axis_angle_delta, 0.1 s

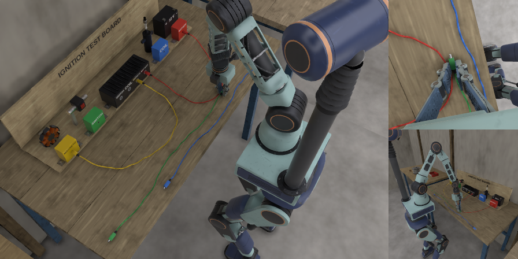R 336 -181 845, 0 -21 -98, -100 4 -1, 13. Base. Camera -104 743 2078, 29 -47 -83, -85 -53 0

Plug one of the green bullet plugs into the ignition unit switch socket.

position: -0.1 0.0 -0.2; rotation: 0.04 0.99 -0.12 0.4; gripper: 0.0
base: 0.0 0.0 0.0
